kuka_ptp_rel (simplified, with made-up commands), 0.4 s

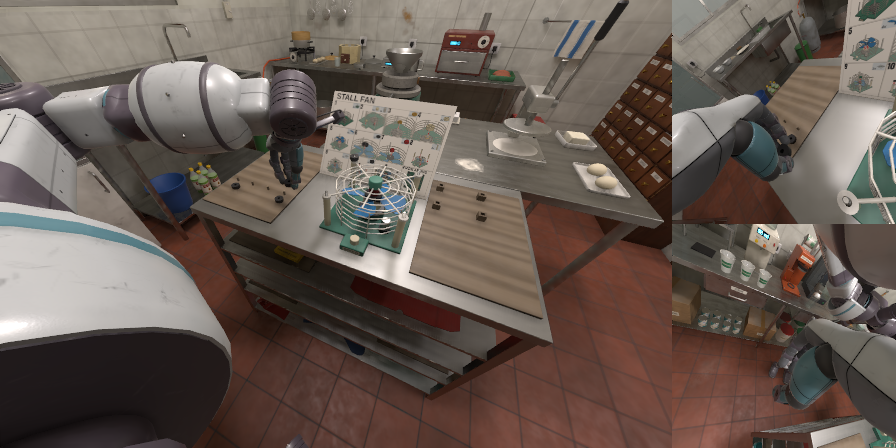R joints 167 53 -136 89 -46 115 32, 620 -439 284, 0 0 -100, -100 9 0, 36, tips 21 30 153, 30 86 155, 6 86 155. L joints -12 90 47 134 60 -112 118, 502 521 145, 0 1 -100, -15 -99 -1, 21, tips 21 -39 153, 29 -80 154, 6 -80 154. Torso joints 363. Base. Head 45 45. Camera 215 58 496, 50 50 -70, 71 -71 0

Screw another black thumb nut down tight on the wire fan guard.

R: PTP_REL {A1 -0.04, A2 0.01, A3 -0.02, A4 0.05, A5 -0.01, A6 -0.05, A7 0.02}
R: GRIP(35.6)
L: PTP_REL {A1 -1.34, A2 17.71, A3 -1.22, A4 -4.97, A5 19.44, A6 0.03, A7 27.42}
L: GRIP(6.0)
